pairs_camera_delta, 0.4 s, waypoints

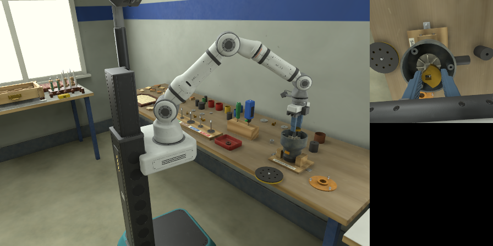R 528 22 1277, 4 92 39, 80 -27 54, 35. Base. Camera 1484, -4 -92 -39

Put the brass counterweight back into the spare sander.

position x=-1 y=+7 z=+4 rotation rx=-0.1 ry=+0.1 rz=-0.2 grip=-35 | base forward=+0 left=+0 turn_left=+0.0
